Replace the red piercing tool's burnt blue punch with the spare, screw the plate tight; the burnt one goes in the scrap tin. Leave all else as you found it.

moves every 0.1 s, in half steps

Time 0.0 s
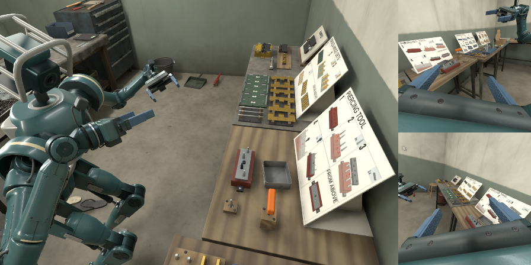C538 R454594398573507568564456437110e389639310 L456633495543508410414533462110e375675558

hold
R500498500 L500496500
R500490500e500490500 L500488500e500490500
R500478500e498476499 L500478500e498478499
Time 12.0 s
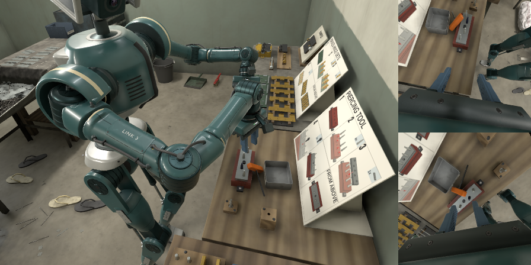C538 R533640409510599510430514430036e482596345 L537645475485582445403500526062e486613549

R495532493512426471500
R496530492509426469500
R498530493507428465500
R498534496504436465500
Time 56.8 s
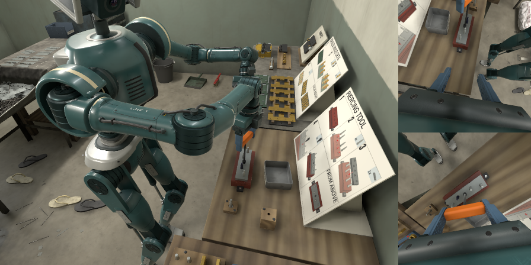C538 R531645421499600499562501579079e491581359 L537645475485582445403500526062e486613549

R500500500499390502500
R500500500499392502500
R500502500499392502500
R500502500499394502500
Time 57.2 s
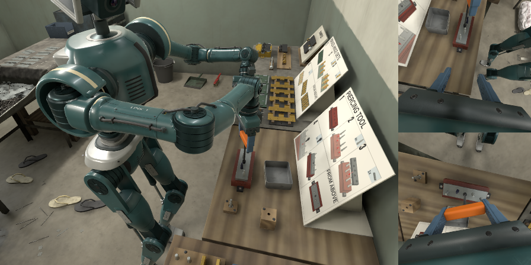C538 R532645421500600498473502596079e491580359 L537645475485582445403500526062e486613549

R500502500502412501500
R500500500502434501500
R500500500500464500500
hold
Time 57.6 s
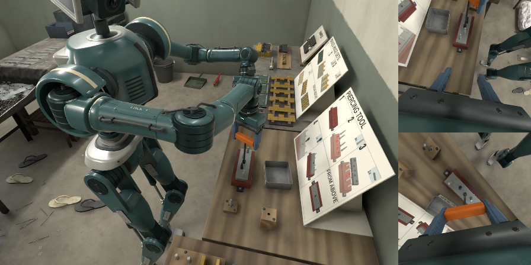C538 R531645421500600499431501572079e491580359 L537645475485582445403500526062e486613549

hold
R500500500500514500500
R499496502500524500500
R499482502500520500500
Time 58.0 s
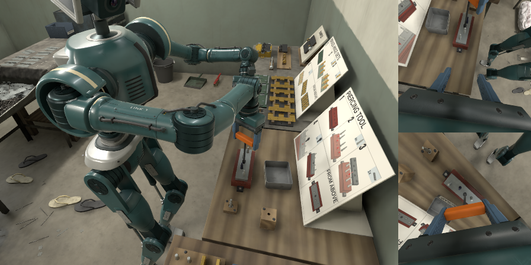C538 R531645421500600499436501577079e491580359 L537645475485582445403500526062e486613549

R501468498500512500500
R504456485500516500500
R506452467500526500500
R511468437500536500500
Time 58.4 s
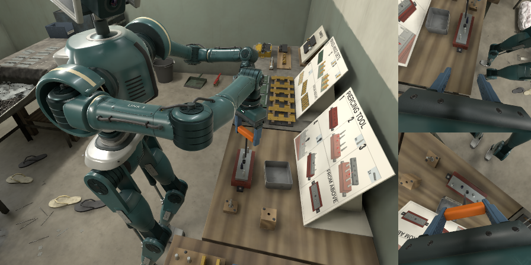C538 R532636418500600498448501585079e490575356 L537645475485582445403500526062e486613549

R515488413500542500500 L499500494
R518500402500542500500 L500504474
R519502398500542500500 L498510450
R519502398500542500500 L495514422
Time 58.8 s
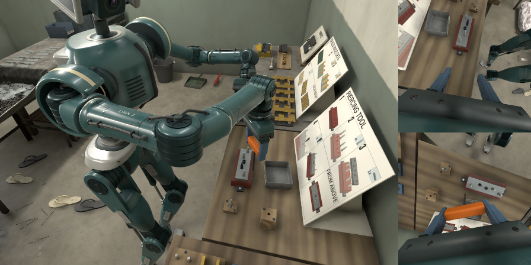C538 R536635397500600499478501597079e484575343 L537646469485582445403500526062e488615546

R519502398500544500500 L495516399
R518502400500544500500e471496459 L496518392
R518502402500542500500e473496463 L496520392
R516506411498536499500e477502471 L493520395
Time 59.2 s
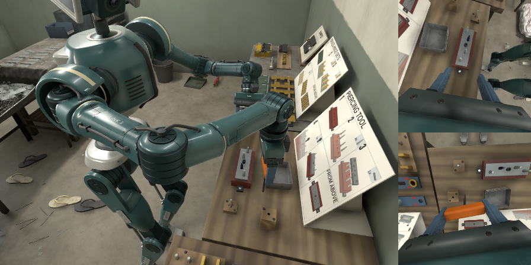C538 R540636375499600499511501599079e478575334 L536650446485582445403500526062e496623531

R512514426498530499500e483506479 L491522401
R507518455500518500500e491506488 L488528415
R504518482500508500500 L487528429
R502512497 L487526449
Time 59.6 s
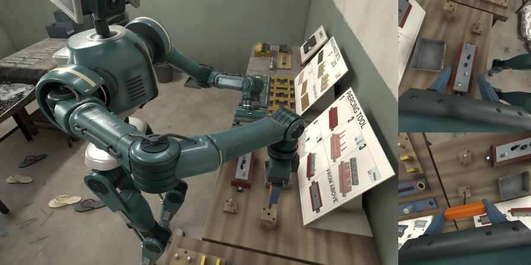C538 R542639364499600499526501597079e475576331 L533656427485582445403500526062e499628517

L492520465
L496510482
hold
hold
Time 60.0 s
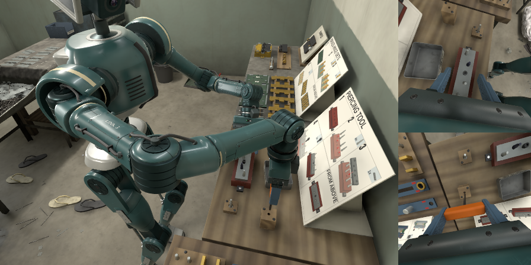C538 R542640364499600499526501597079e475576331 L532659422485582445403500526062e499630513

L500500503
hold
hold
R498508499 L498510496
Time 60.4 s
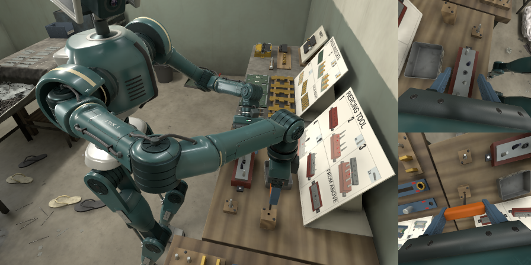C538 R542640364499600499526501597079e475576331 L532659422486582445403500526062e499630514

R498516499 L493522492500502500500
R500524497 L491532488
R500528497 L493538487500502500494
R500532500 L494538488
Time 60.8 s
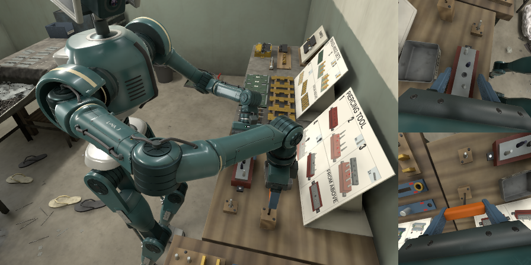C538 R542645363499600499526501597079e475579331 L530665420485582445404500527057e498632512

R500536500 L496534492
R500542500 L498524496
R498546499 L500514500
R500534500 L500506500
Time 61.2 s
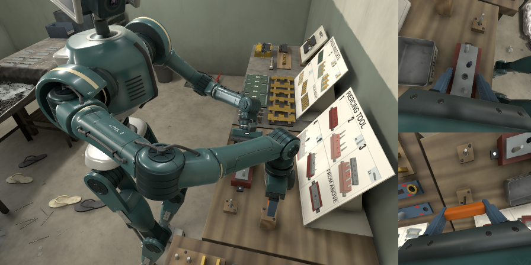C538 R542654363499600499526501597079e476583332 L530671419485582445404500527056e496633511

R500520500
R500508500
hold
hold
L500500500500500500474
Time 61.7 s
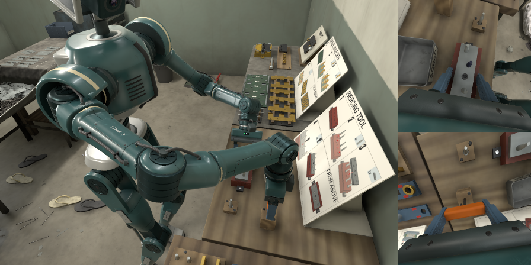C538 R542657363499600499526501597079e476584332 L530671419485582445404500527056e496633511

hold
hold
hold
hold
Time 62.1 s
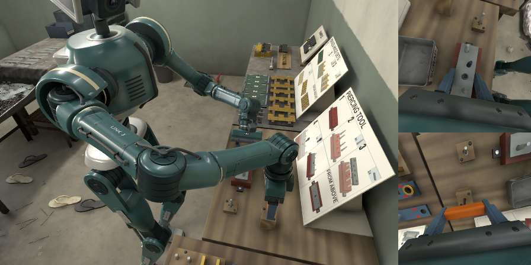C538 R542657363499600499526501597079e476584332 L530671419485582445404500527044e496633511

hold
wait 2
R500500500500500500515
hold
hold
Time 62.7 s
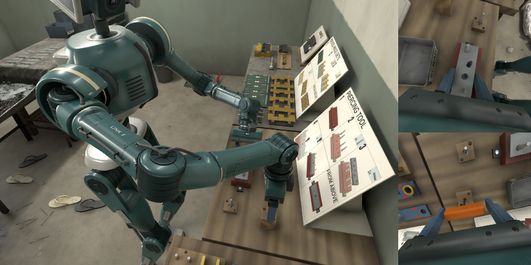C538 R542656363499600499526501597094e476584332 L530671419485582445404500527044e496633511

hold
R500490500 L500496500
R500470500 L500488500
R502448501501510498500 L500476500
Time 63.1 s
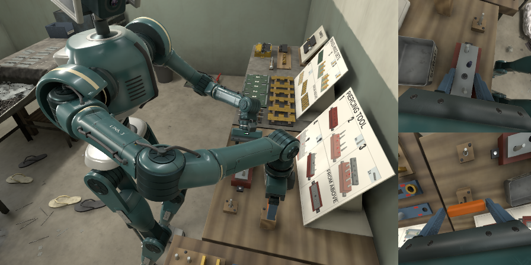C538 R542652363499600499527501596094e476583332 L530670419485582445404500527044e496633511

R500434503502528494500 L501464498
R497442513506550489460 L502452501
R489466530510570485460 L500444503
R485490544512582481460 L502444514
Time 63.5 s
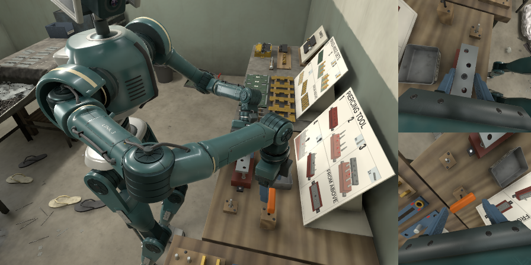C538 R541642368509600502564492576075e472578328 L530660419485582445404500527044e499631511

R481506556515584484460 L505452539
R479514562520584485460 L509462566
R478516564522584484461 L511474587
R476516563525584487500 L510482597
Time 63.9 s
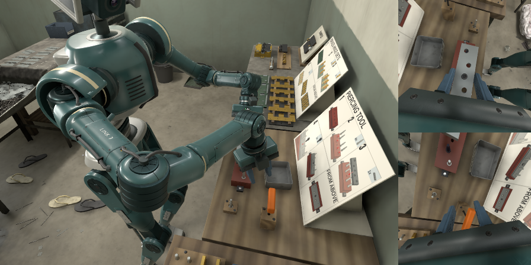C538 R536645381524597506595475521039e470581326 L532653435485582445404500527044e498627521

R478516564528582487500e499520502 L511484600
R478516564533582488500 L512482601
R476514563534580489500 L512482598
R476514563539578490500 L512482598
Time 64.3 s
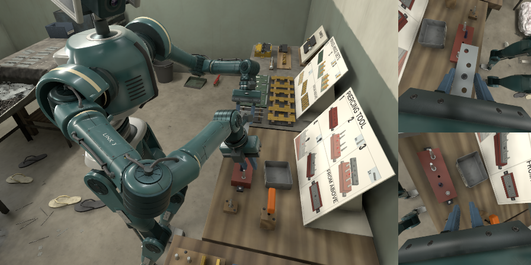C538 R531648395538592510585470456022e470588326 L535649457485582445404500527044e492622537

R478516564540578491500 L512482598
R479514562543578491500 L512484588
R479514562545574492500 L509488566
R481522554543564493500 L505492539
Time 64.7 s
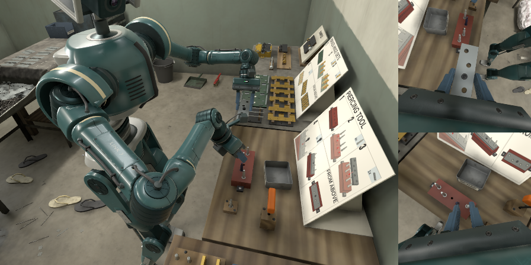C538 R527651409551585514544488411022e470601331 L537647474485582445404500527044e486615548

R489532543535550494500 L500496516
R498538529521530496500 L500496503
R503538512508512499500
R503528502e499508504
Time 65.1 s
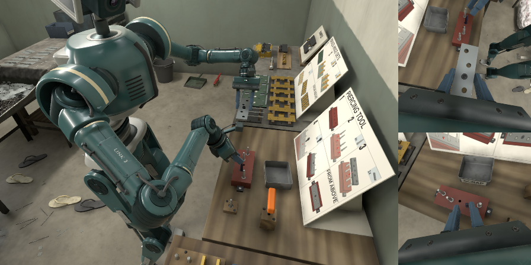C538 R526659414555582515526500403022e468612336 L537646475484582445404500527044e486614549

R503512500 Le502494504
hold
R498500499
R498500499
hold
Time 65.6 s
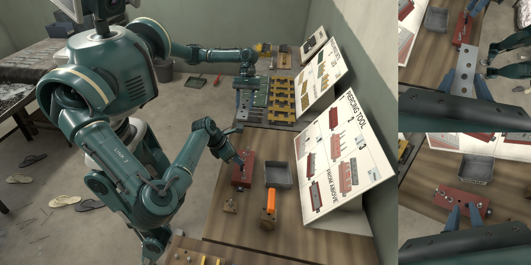C538 R527660414555582515526500403022e468612336 L537646475485582445404500527044e486613549

R500502500
R503510500
R507520498498500499500
R511530499
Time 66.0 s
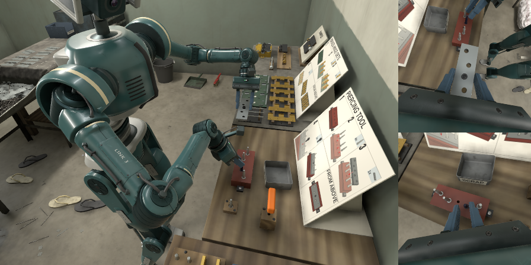C538 R528663414556582515526499404022e468613336 L537646475485582445404500527044e486613549

R512536501
R509528502501500498500
R506516502
R503506500
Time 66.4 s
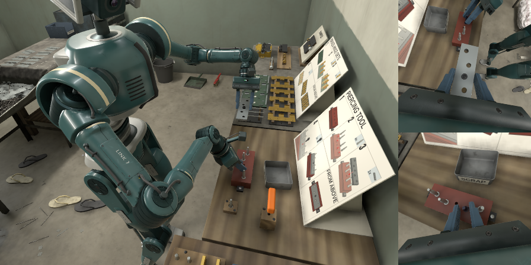C538 R530669414556581515526500403022e467615338 L537646475485582445404500527044e486613549

hold
hold
R500500500500500500478
hold
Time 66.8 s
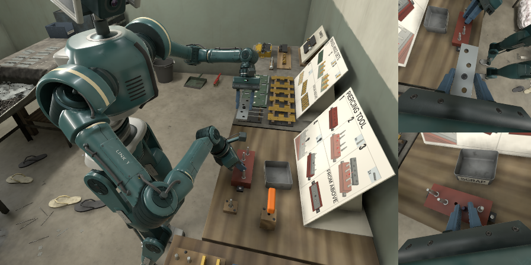C538 R530669414556581515526500403013e467615338 L537647475485582445404500527044e486613549

hold
hold
hold
hold
R499488502
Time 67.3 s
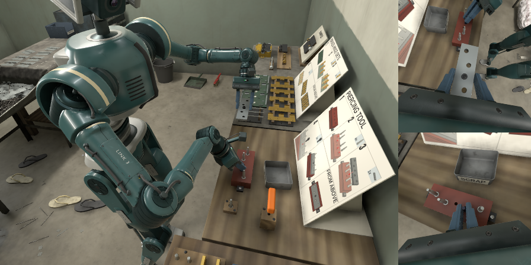C538 R530669414556582515526500403009e467615338 L537647475485582445404500527044e486613549

R500474500
R501452498
R510436497500496500500e517462491
R538446494499490502500
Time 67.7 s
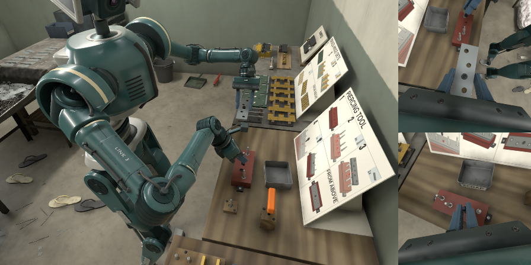C538 R532657414556581516529499404009e469611337 L537646475485582445404500527044e486613549

R569466490499484502500
R594486487500482500500
R604498485501480498500
R599508484501480498500
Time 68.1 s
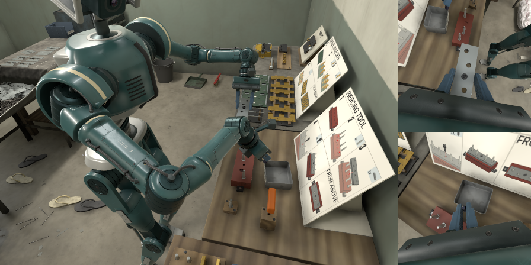C538 R552655411552582524542500409009e475604339 L537647475485582445404500527044e486613549

R585516485501484498500
R550524491500490497500
R521526496
R504520498
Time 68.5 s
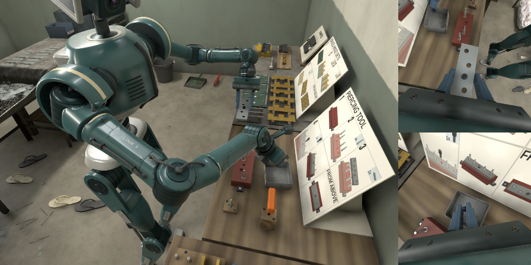C538 R562660409551581527547499412009e478604344 L537647475485582445404500527044e486613549

hold
hold
hold
R499518502
R499536502
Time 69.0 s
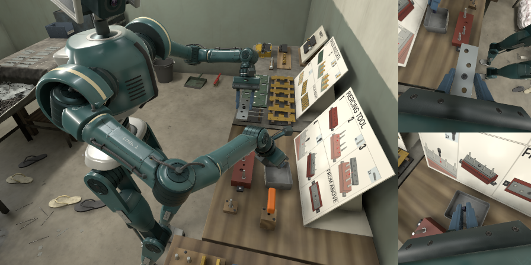C538 R562662409551581527547499412009e478605345 L537646475485582445404500527044e486613549

R499550502501500498500
R500552500
R498540499
R498522499500500500513
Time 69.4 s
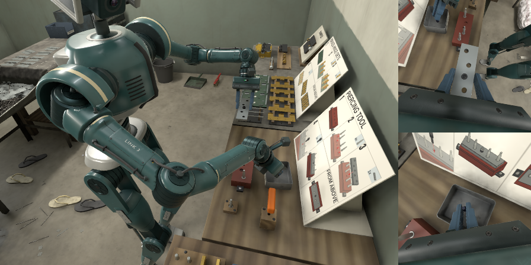C538 R562673410552581527547499412009e477610347 L537647475485582445404500527044e486613549

hold
R499502502
hold
R500500500
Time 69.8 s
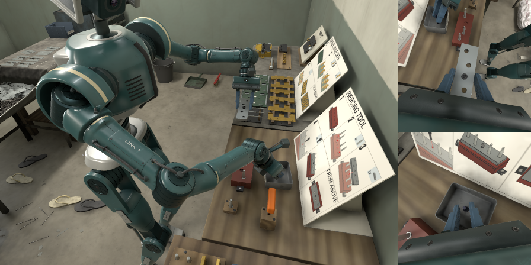C538 R562674410552581527547499412022e477611348 L537647475485582445404500527044e486613549

hold
hold
R497480498
R494458498e502476481
R491438495e503466474
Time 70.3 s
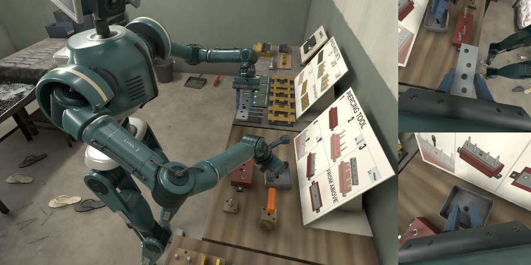C538 R561668409552581527547499412022e477609346 L537647475485582445404500527044e486613549

R485430490500502500500
R468438480500506500500
R449458468499508502500
R431482456500508503500
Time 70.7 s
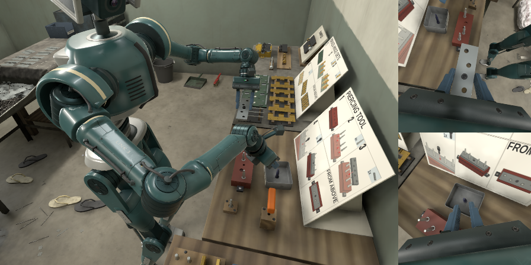C538 R554657405553581525544499410022e474603337 L537647475485582445404500527044e486613549

R420496447502508501500
R412502444500510500500
R409502444500510500500
R411502445500510503500
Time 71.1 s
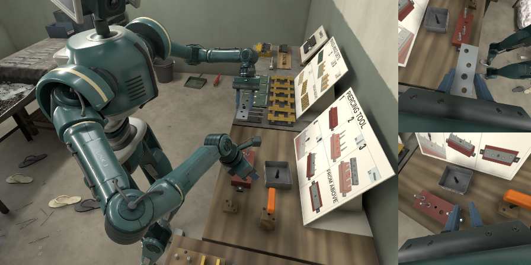C538 R533656391555581521537499407022e458603323 L537646475485582445404500527044e486613549

R414502445500510503500e423484450
R414506445500510500500e417480453
R418512449500508500500
R441526462502506501500
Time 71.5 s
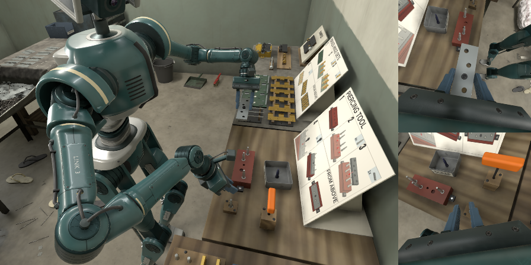C538 R515657380556581517530499405022e440600313 L537646475485582445404500527044e486613549

R467538477500504503500
R489540491
R501532498
R503516500
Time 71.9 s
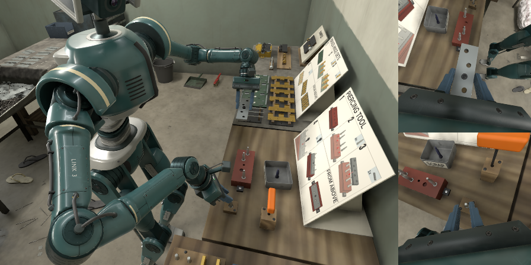C538 R513665378555582517529500404022e436602312 L537647475485582445404500527044e486613549

hold
R500500500
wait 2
R503508500
R507520501
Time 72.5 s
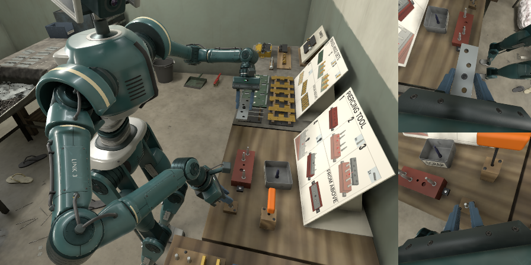C538 R513666378555582516529500404022e436602312 L537646475485582445404500527044e486613549

R512532501
R513536503
R509528502
R506516502
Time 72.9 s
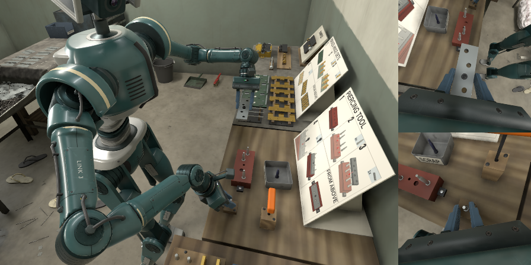C538 R516672378555582516529500404022e438606314 L537647475485582445404500527044e486613549

R503508500
hold
hold
R500498500500500500478
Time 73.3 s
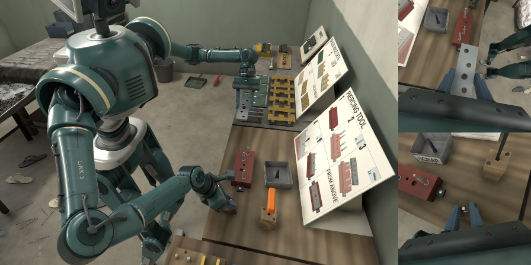C538 R516674378555582516529500404022e439607315 L537647475485582445404500527044e486613549

hold
hold
hold
hold
hold
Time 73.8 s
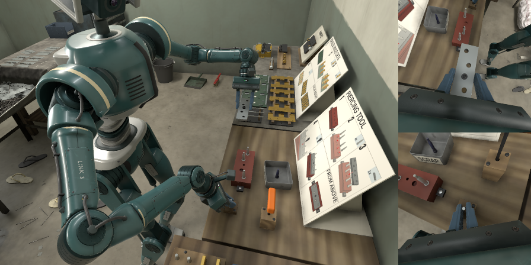C538 R516674378555582516529500404009e439607315 L537647475485582445404500527044e486613549

R499492502
R499478502
R500454500e503476490
R500434500e503466487
